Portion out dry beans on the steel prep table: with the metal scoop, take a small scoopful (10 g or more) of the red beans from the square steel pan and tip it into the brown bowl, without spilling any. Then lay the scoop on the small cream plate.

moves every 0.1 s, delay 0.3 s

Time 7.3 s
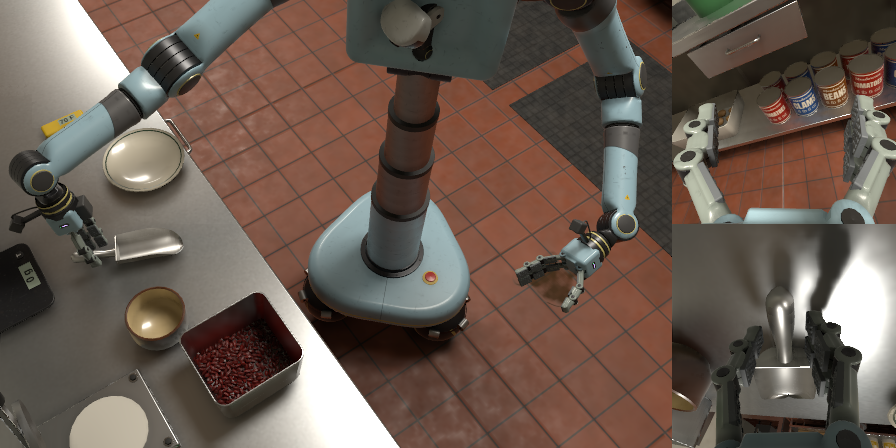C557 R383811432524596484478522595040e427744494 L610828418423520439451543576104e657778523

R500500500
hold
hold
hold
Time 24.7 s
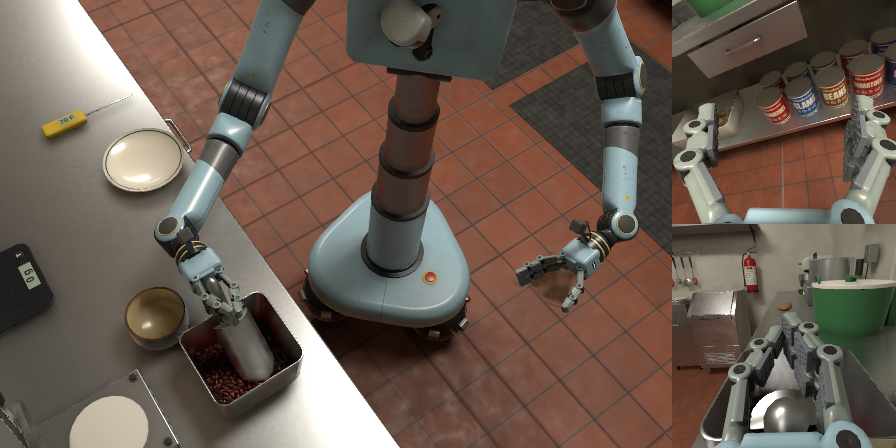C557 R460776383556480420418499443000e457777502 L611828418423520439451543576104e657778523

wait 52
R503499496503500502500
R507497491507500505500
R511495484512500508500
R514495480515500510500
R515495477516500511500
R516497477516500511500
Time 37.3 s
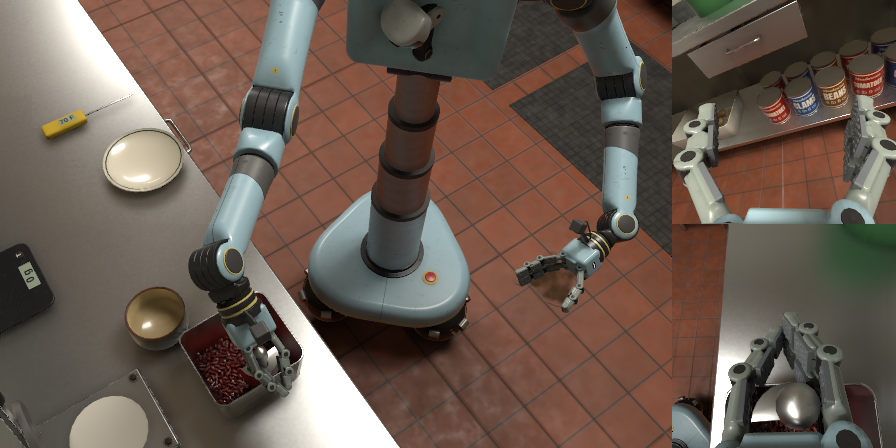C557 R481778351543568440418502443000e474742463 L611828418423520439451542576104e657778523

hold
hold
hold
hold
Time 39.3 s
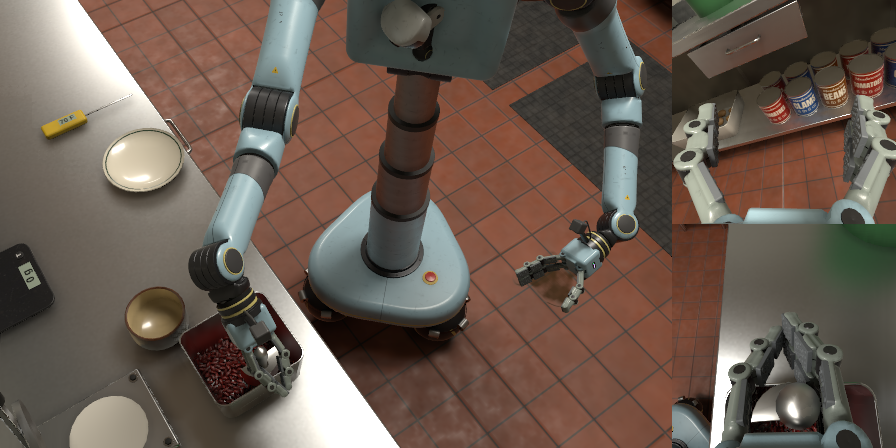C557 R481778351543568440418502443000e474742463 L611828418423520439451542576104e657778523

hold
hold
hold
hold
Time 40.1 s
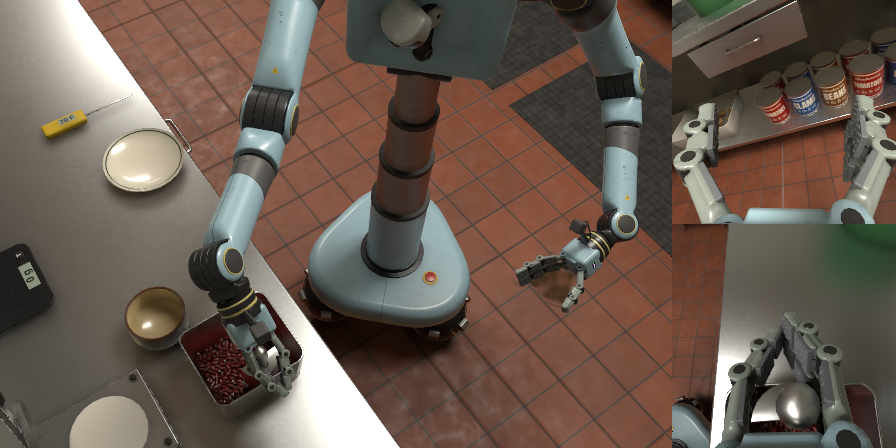C557 R481778351543568440418502443000e474742463 L611828418423520439451542576104e657778523

hold
hold
hold
hold
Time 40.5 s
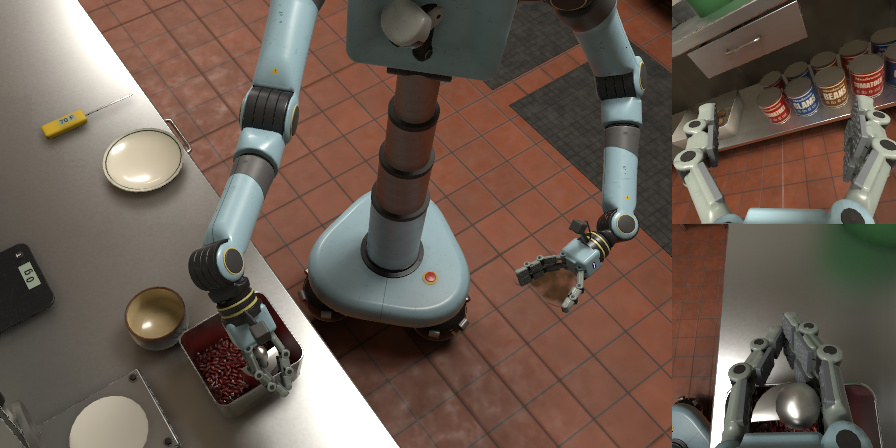C557 R481778351543568440418502443000e474742463 L611828418423520439451542576104e657778523

hold
hold
hold
hold
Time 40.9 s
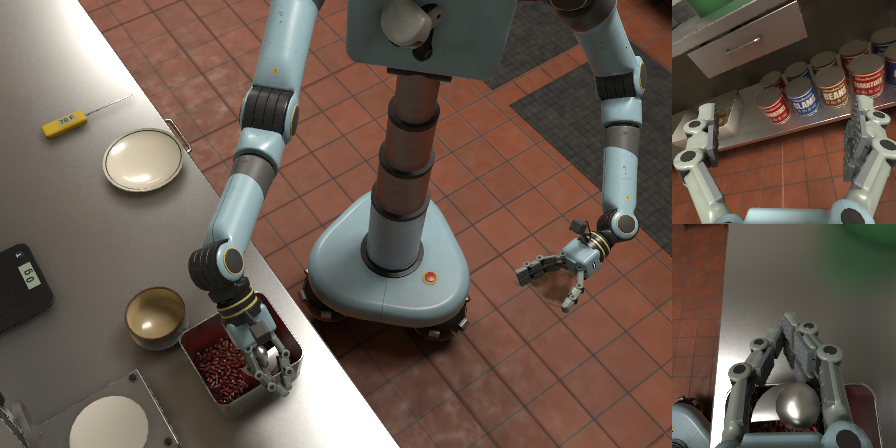C557 R481778351543568440418502443000e474742463 L611828418423520439451542576104e657778523

hold
hold
hold
hold
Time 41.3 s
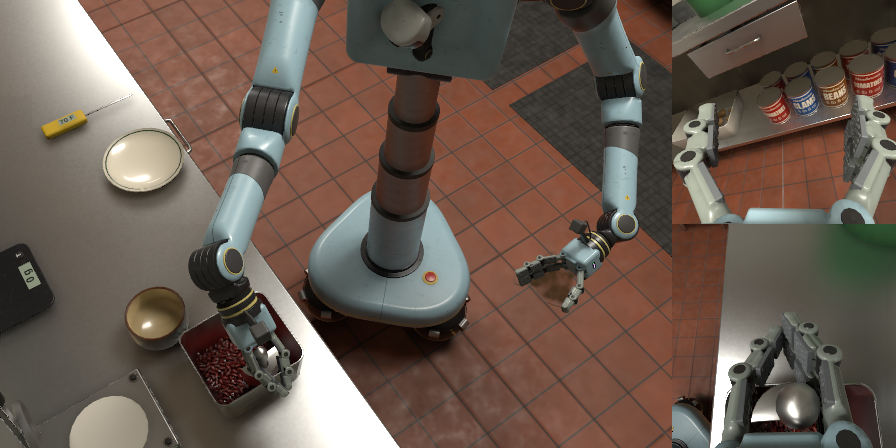C557 R481778351543568440418502443000e474742463 L611828418423520439451542576104e657778523

hold
hold
hold
hold
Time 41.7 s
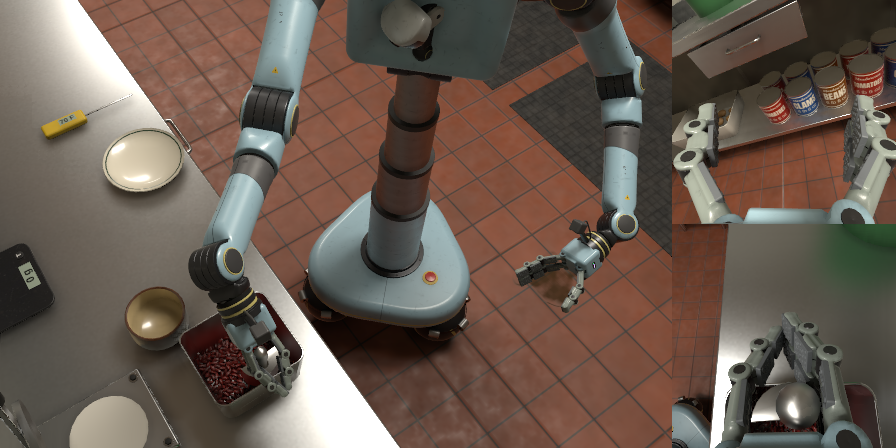C557 R481778351543568440418502443000e474742463 L611828418423520439451542576104e657778523

hold
hold
hold
hold
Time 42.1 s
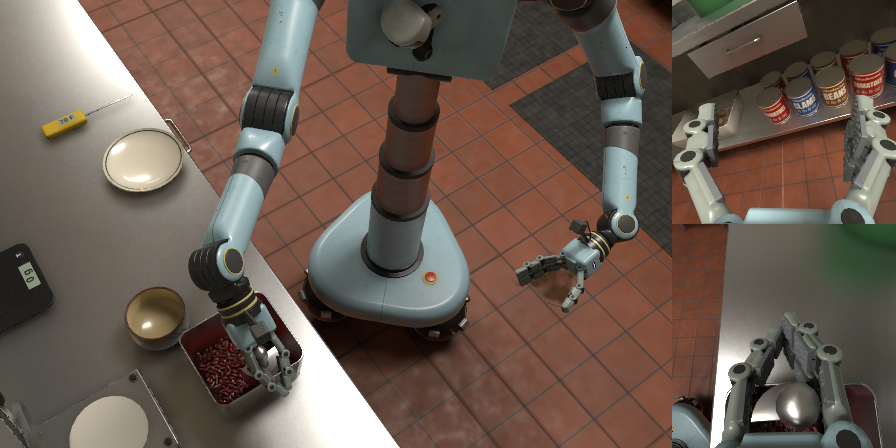C557 R481778351543568440418502443000e474742463 L611828418423520439451542576104e657778523

hold
hold
hold
hold
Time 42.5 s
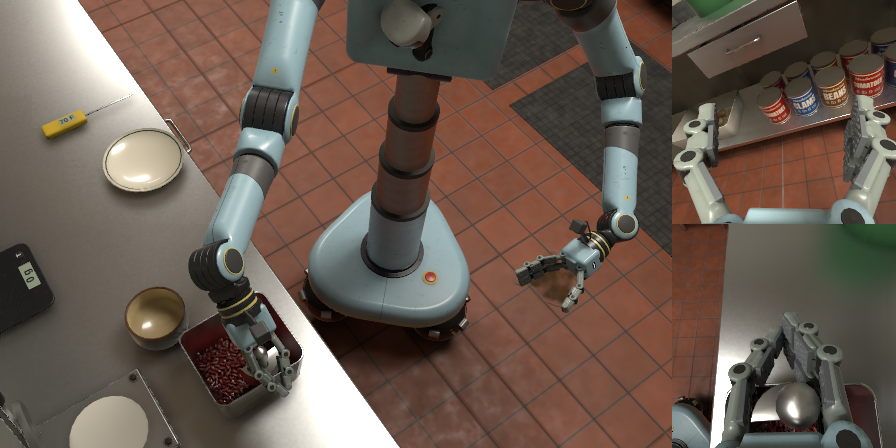C557 R481778351543568440418502443000e474742463 L611828418423520439451542576104e657778523

hold
hold
hold
hold
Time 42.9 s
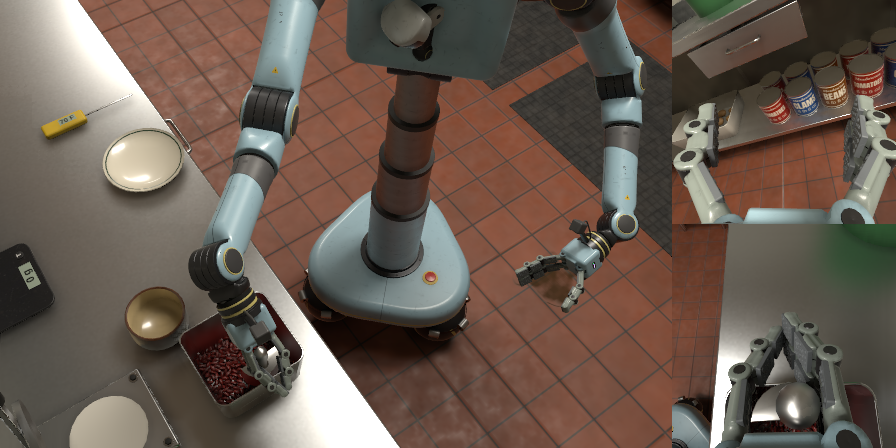C557 R481778351543568440418502443000e474742463 L611828418423520439451542576104e657778523

hold
hold
hold
hold
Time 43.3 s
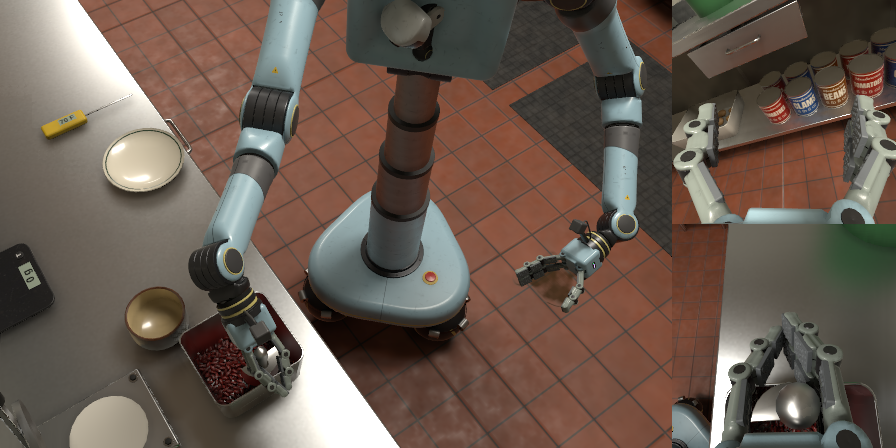C557 R481778351543568440418502443000e474742463 L611828418423520439451542576104e657778523

hold
hold
hold
hold
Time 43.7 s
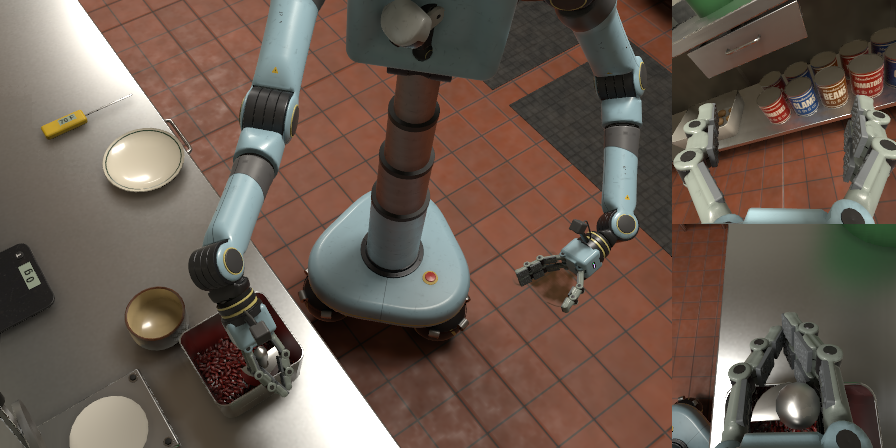C557 R481778351543568440418502443000e474742463 L611828418423520439451542576104e657778523

hold
hold
hold
hold
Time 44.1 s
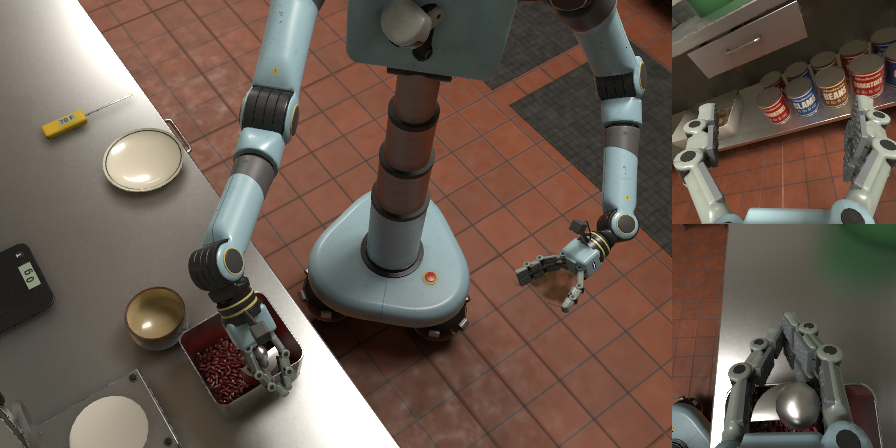C557 R481778351543568440418502443000e474742463 L611828418423520439451542576104e657778523

hold
R500501501500500500540
R500501501500500500540
R500501500500500500540
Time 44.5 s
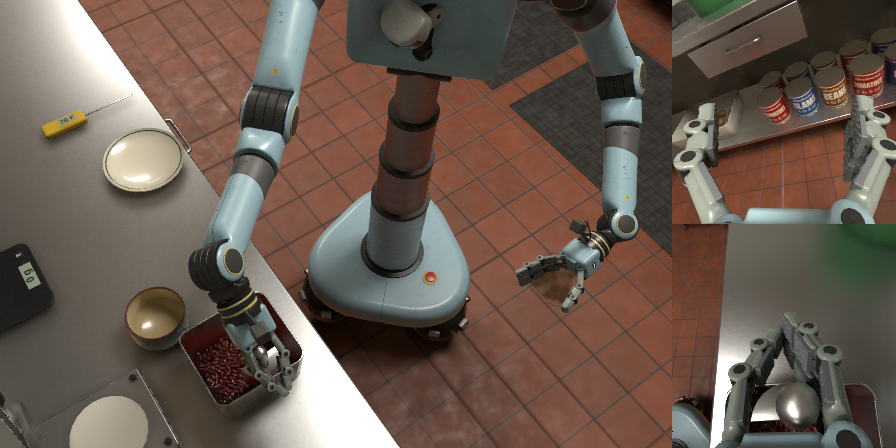C557 R481778351543568440418502443000e474742463 L611828418423520439451542576104e657778523

R500500500500500500540
hold
hold
hold
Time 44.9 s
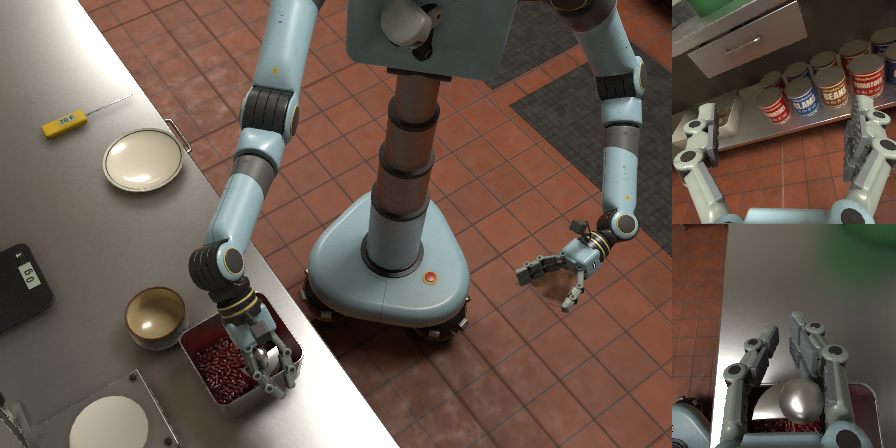C557 R481778351543568440418502443024e474742463 L611828418423520439451543576104e657778523

hold
R499500501
R496498504497500497500
R491496509494501494500
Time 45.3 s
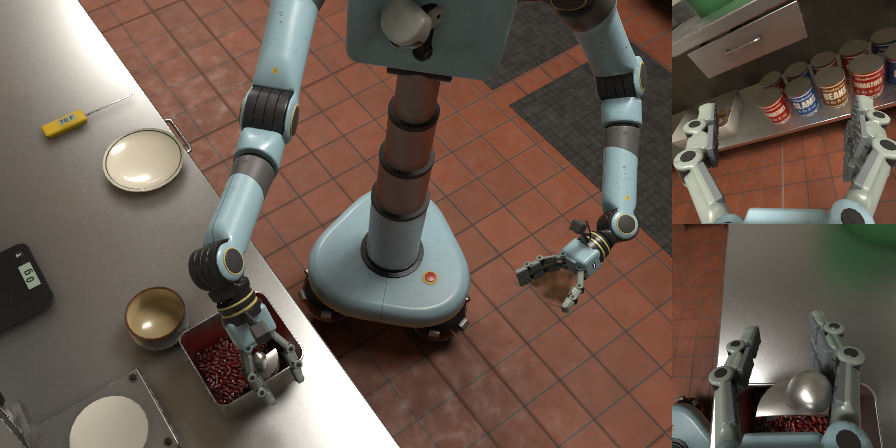C557 R481778351543568440418502443045e474742463 L611828418423520439451542576104e657778523

R487494514492501491500
R485492517490501490500
R485491517490501490500
R486492516491500491500
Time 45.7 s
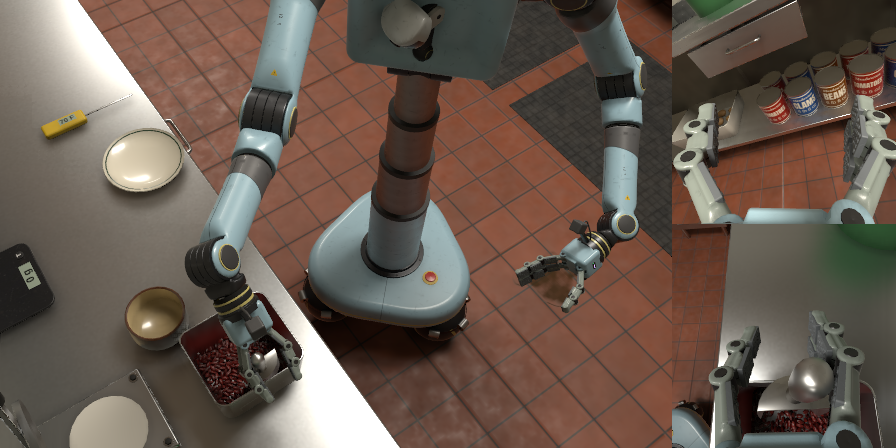C557 R479777353546562437418503443045e471750468 L611828418423520440451542576104e657778523

R490493511493500493500
R493497507495500495500
R497499504497500497500
R499500502
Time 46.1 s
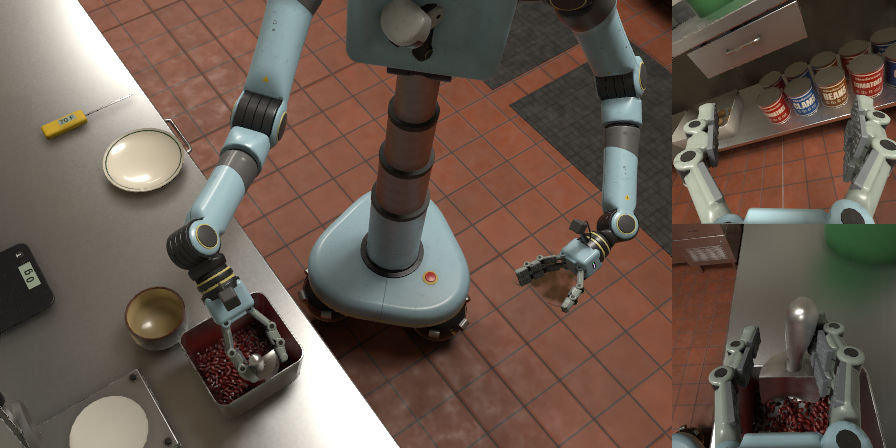C557 R473773360552548429418506443045e465760477 L611828418423520440451543576104e657778523

hold
R500500500500500500460
R500501500500500500460
R500501500500500500460
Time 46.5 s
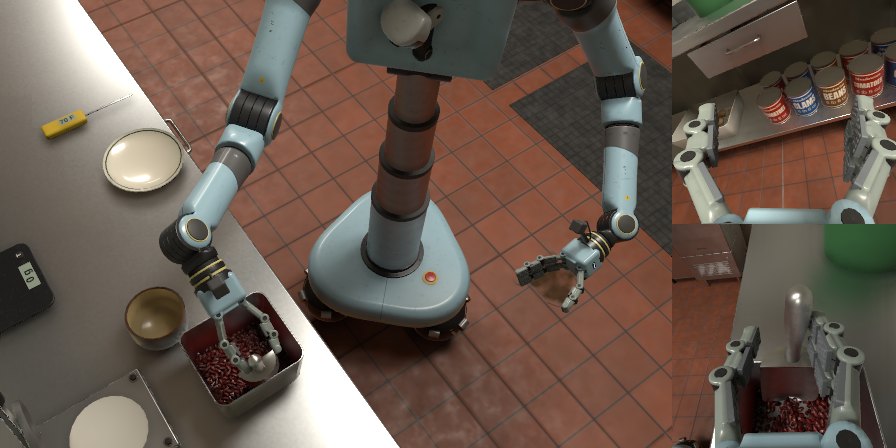C557 R472772361554543428418507443045e464761478 L611828418423520439451543576104e657778523

R500500500500500500461
hold
hold
hold
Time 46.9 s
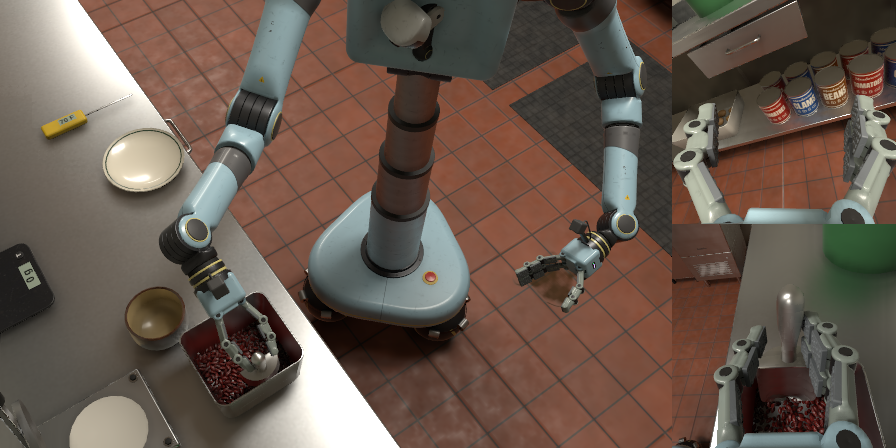C557 R472773361554543428418507443021e464761478 L610828418423520439451543576104e657778523

hold
hold
hold
hold
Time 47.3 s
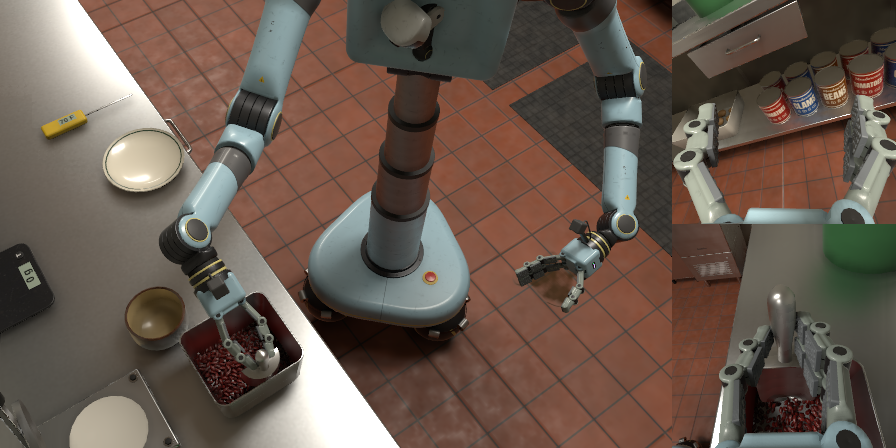C557 R472772361554543428418507443020e464761478 L611828418423520439451542576104e657778523

hold
hold
hold
hold
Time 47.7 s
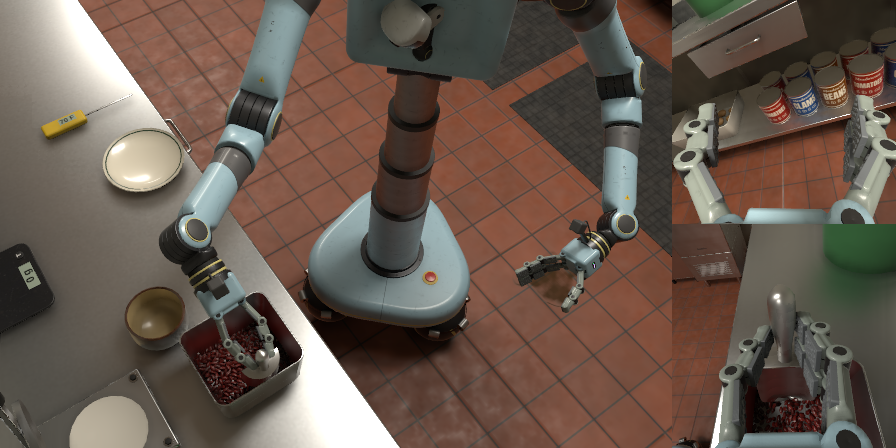C557 R472772361554543428418507443020e464761478 L611828418423520439451542576104e657778523

hold
hold
hold
hold
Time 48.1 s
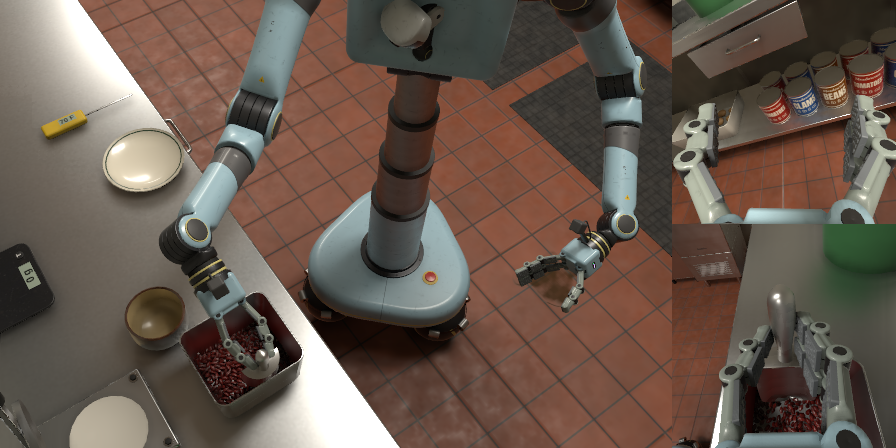C557 R472772361554543428418507443020e464761478 L611828418423520439451542576104e657778523

hold
hold
hold
hold
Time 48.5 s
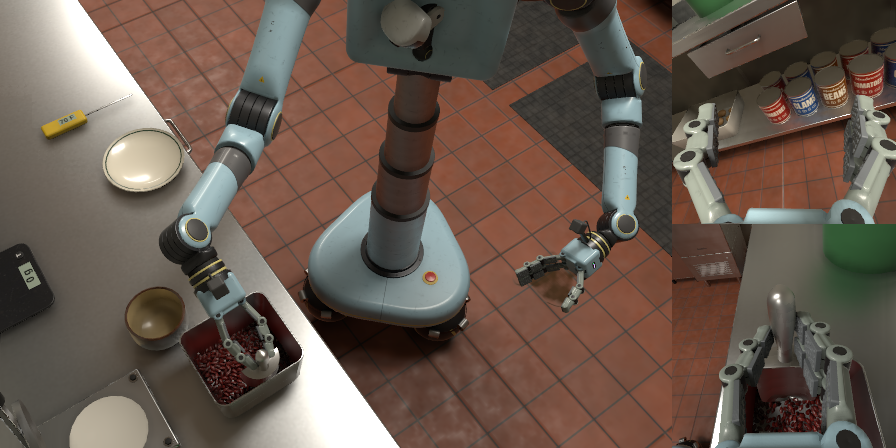C557 R472772361554543428418507443020e464761478 L611828418423520439451542576104e657778523

hold
hold
hold
hold
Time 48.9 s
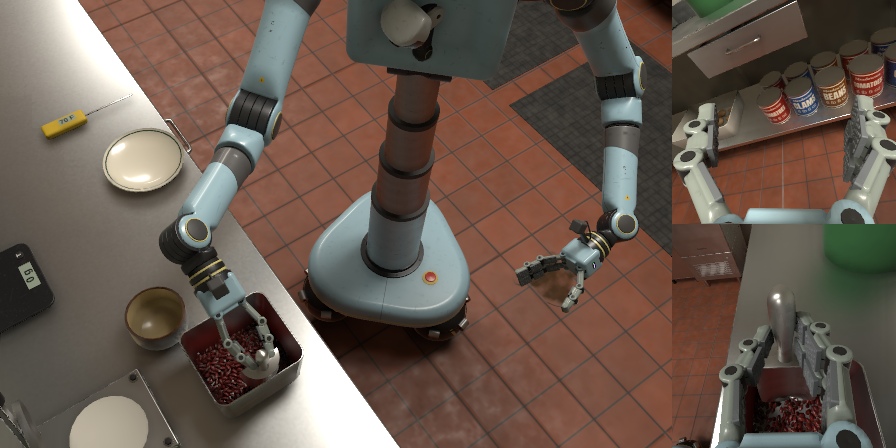C557 R472772361554543428418507443020e464761478 L611828418423520439451543576104e657778523

hold
hold
hold
hold
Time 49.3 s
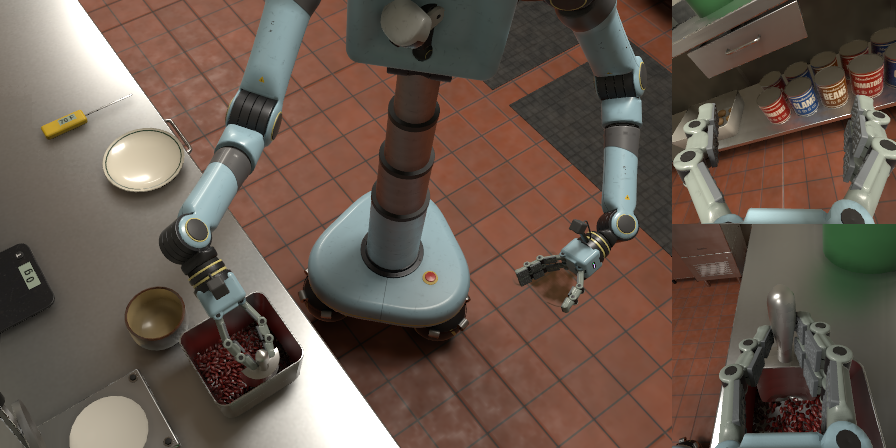C557 R472772361554543428418507443020e464761478 L611828418423520439451542576104e657778523

hold
hold
hold
hold
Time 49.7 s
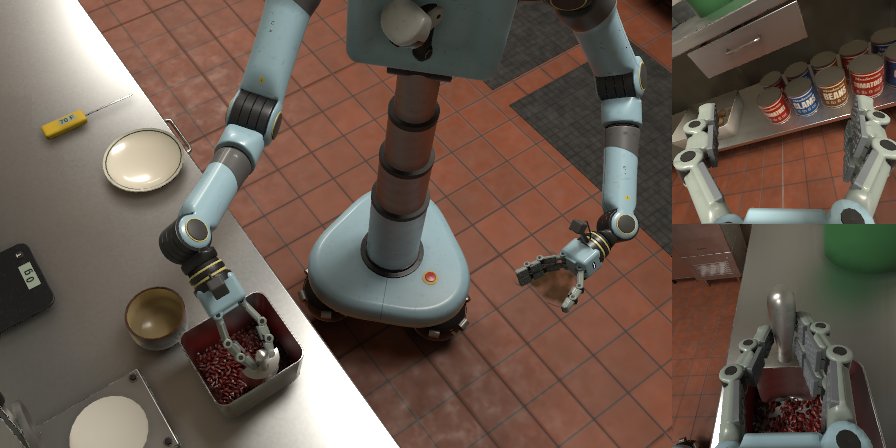C557 R472772361554543428418507443020e464761478 L611828418423520439451542576104e657778523

hold
hold
hold
hold
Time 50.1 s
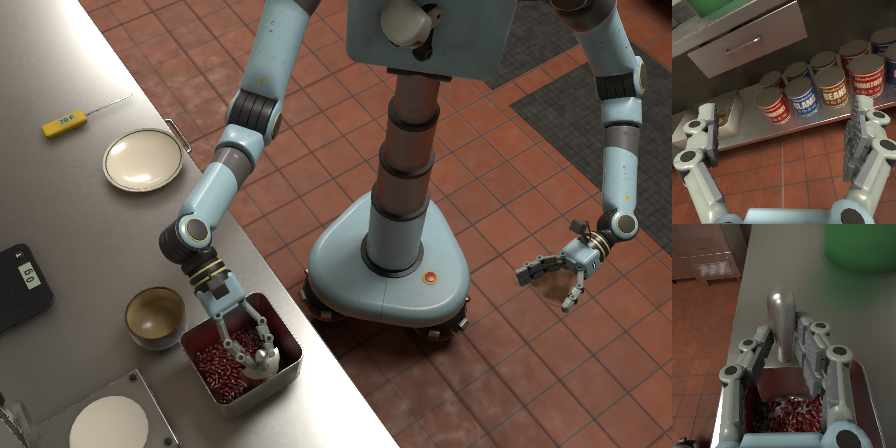C557 R472772361554543428418507443020e464761478 L611828418423520439451542576104e657778523

hold
hold
hold
hold
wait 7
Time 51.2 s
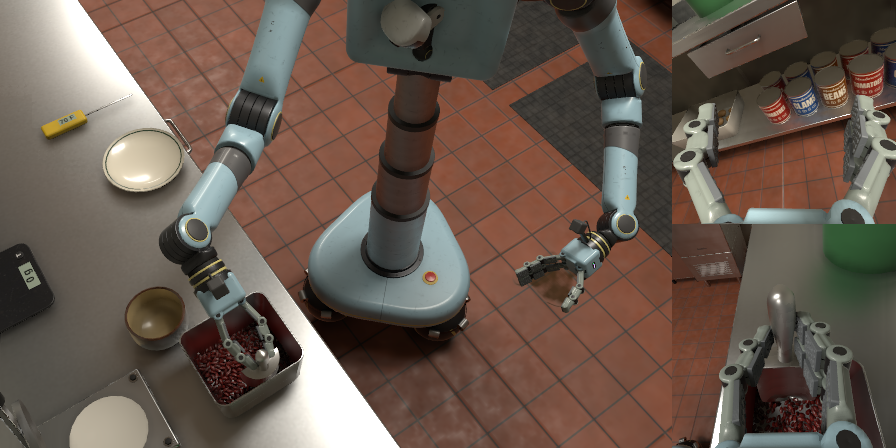C557 R472772361554543428418507443020e464761478 L611828418423520439451542576104e657778523

hold
hold
hold
hold
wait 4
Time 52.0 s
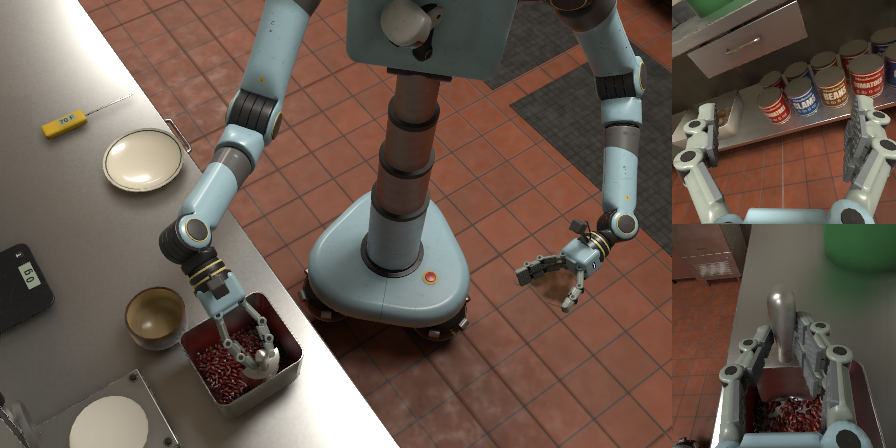C557 R472772361554543428418507443020e464761478 L611828418423520439451542576104e657778523

hold
hold
hold
hold
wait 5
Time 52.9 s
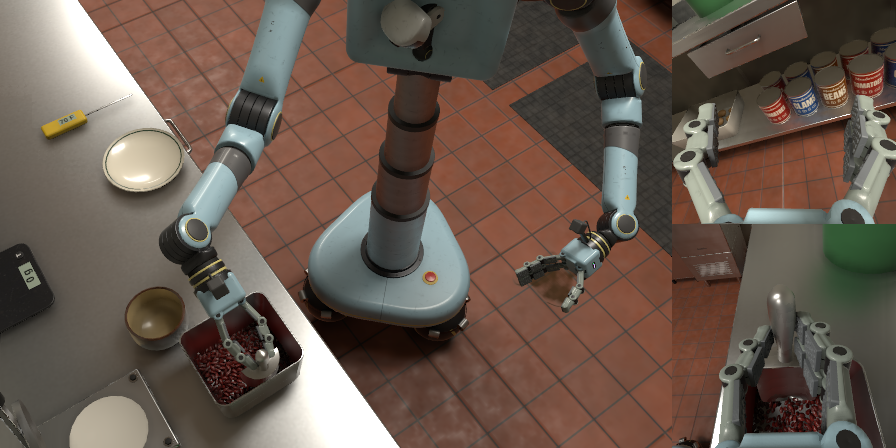C557 R472772361554543428418507443020e464761478 L611828418423520439451543576104e657778523

R496500509495500497500
R492499517489501495500
R488500525484501493500
R487500527483500492500
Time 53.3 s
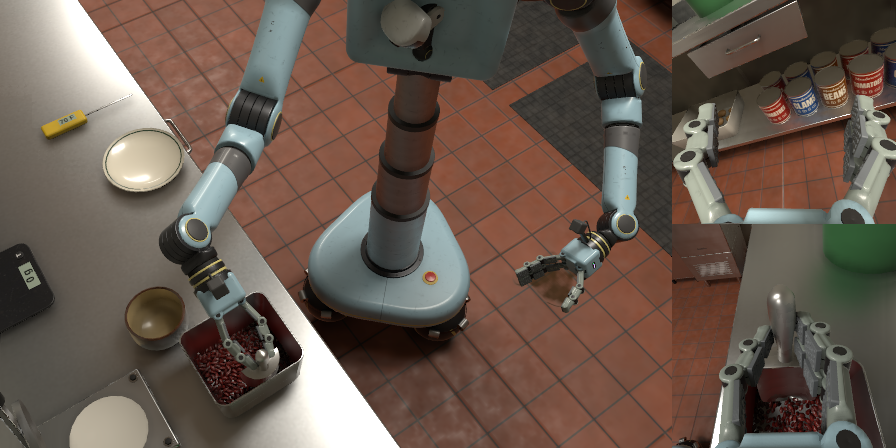C557 R472772362554541427418507443020e464762479 L611828418423520439451542576104e657778523

R488502526483500493500
R490503523485501494500
R494503515491501496500
hold
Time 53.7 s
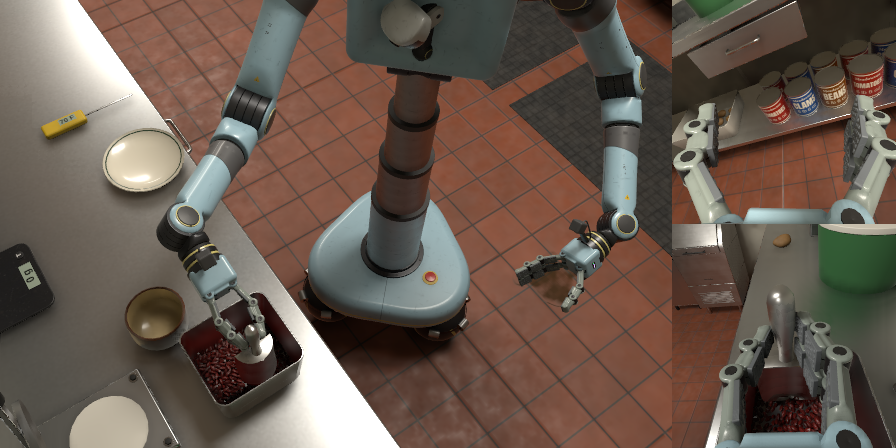C557 R467772372557519420418502443020e459772493 L610828418423520439451543576104e657778523

hold
hold
hold
hold
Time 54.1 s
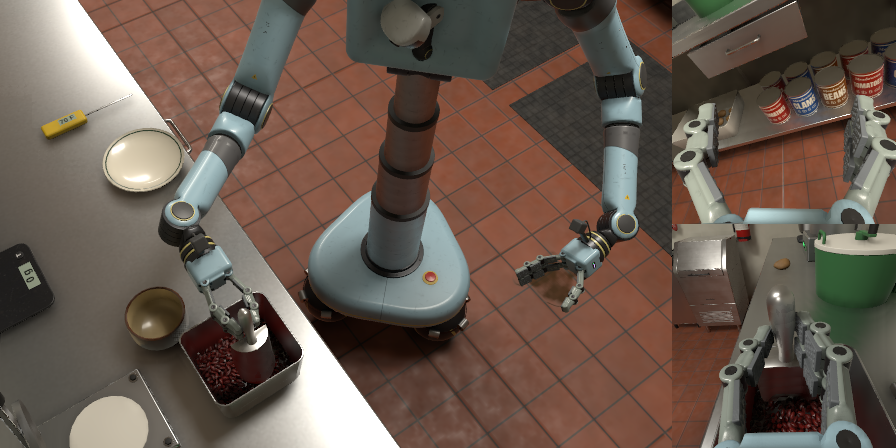C557 R466773375556510418418500443020e458775498 L611828418423520439451543576104e657778523

hold
hold
hold
R500501500
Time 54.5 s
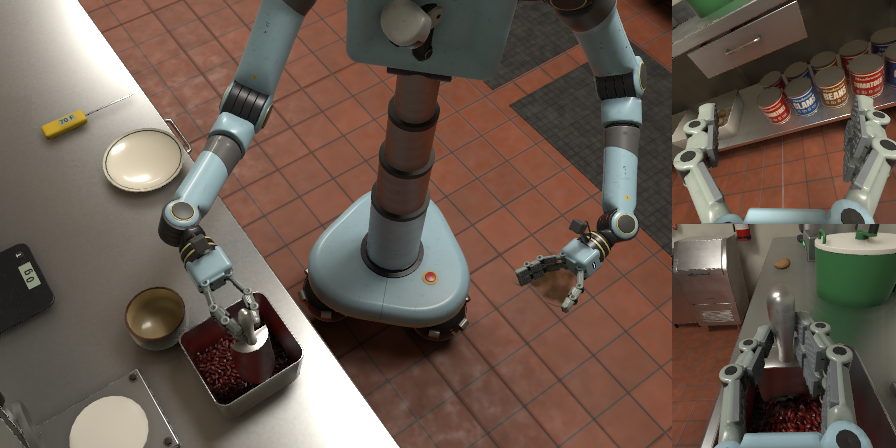C557 R466773375556510418418500443020e458775498 L611828418423520439451543576104e657778523

R500502500
hold
R500502501
hold
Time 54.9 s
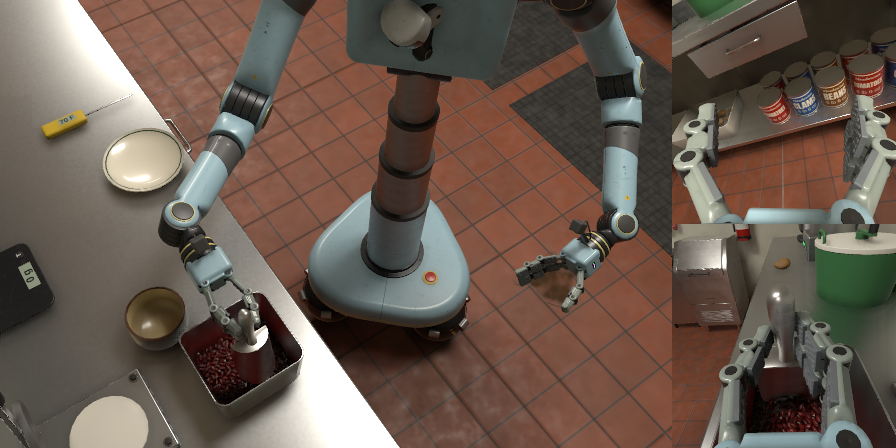C557 R466773375556510418418500443020e458775498 L611828418423520439451543576104e657778523

R500502501
R499502500
R499503500
hold
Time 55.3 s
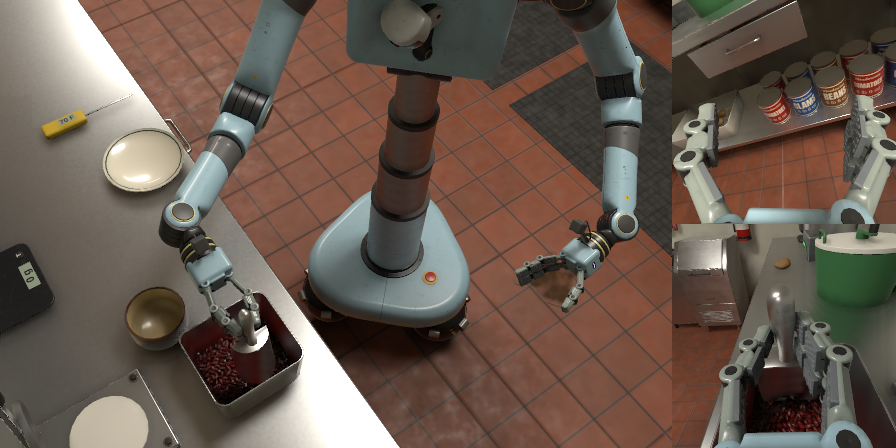C557 R466773375556510418418500443020e458775498 L611828418423520439451543576104e657778523

R500503500500500500500
hold
R500501500
R500500500
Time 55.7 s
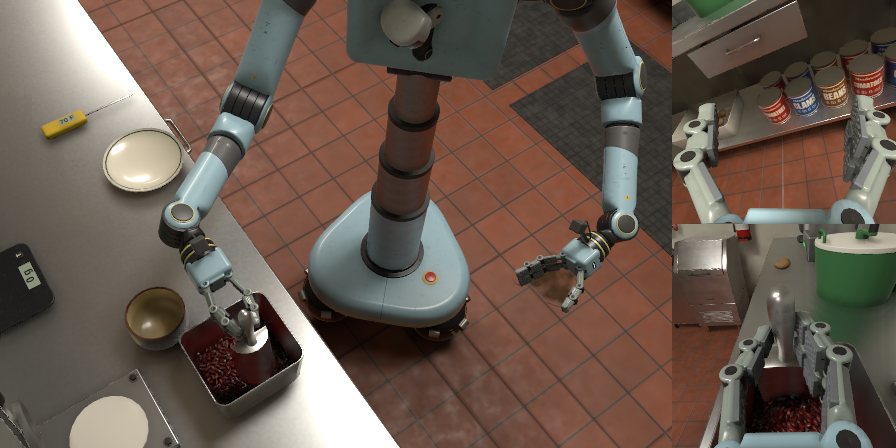C557 R466774375557510418418500443020e458775498 L611828418423520439451543576104e657778523

hold
hold
hold
hold
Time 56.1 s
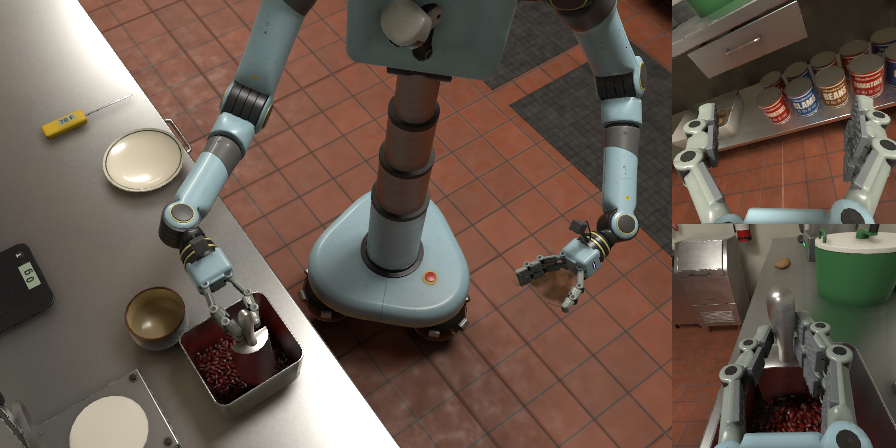C557 R466774375557510418418500443020e458775498 L611828418423520439451543576104e657778523

hold
hold
hold
hold
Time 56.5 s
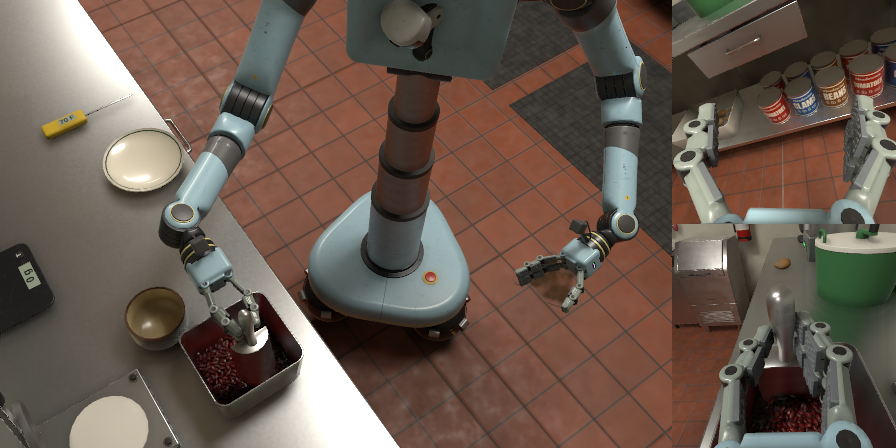C557 R466774375557510418418500443020e458775498 L611828418423520439451543576104e657778523

hold
hold
hold
hold
